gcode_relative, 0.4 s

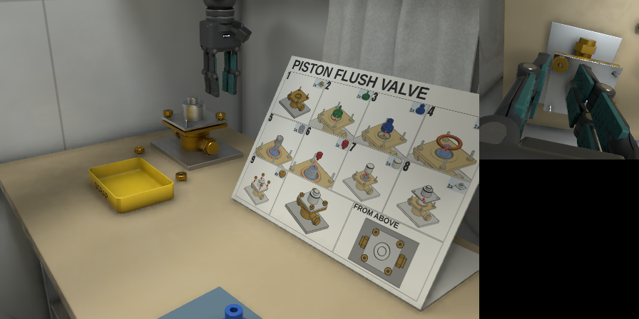R 905 188 167, 0 1 -100, -100 6 0, 32. Camera 332 -757 437, 51 77 -38, 83 -55 0

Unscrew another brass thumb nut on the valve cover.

G91 G1 X0.6 Y-0.2 Z-13.4
